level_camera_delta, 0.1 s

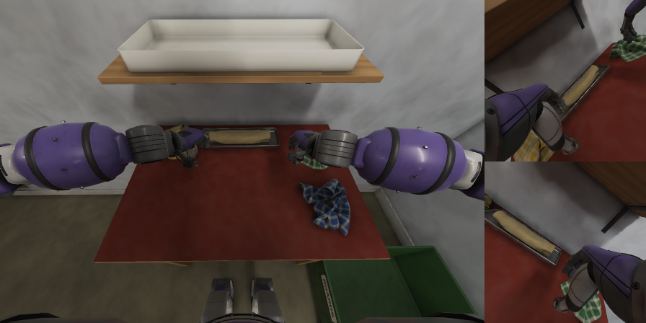R 180 441 346, 0 99 12, 0 -12 99, 50, tips 15 14 124, 21 79 125, 4 79 126, -13 80 121. L -140 430 341, 4 99 13, -31 14 -94, 60, tips 15 -9 124, 21 -84 125, 4 -84 125, -12 -85 121. Base. Head 0 54. Camera 568, 0 81 58, 100 0 0

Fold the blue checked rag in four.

R522511462495500500501t500500500i500500500m500500500r500501500 L498500462497512500499t500501500i500500500m500500500r500500500 E500500
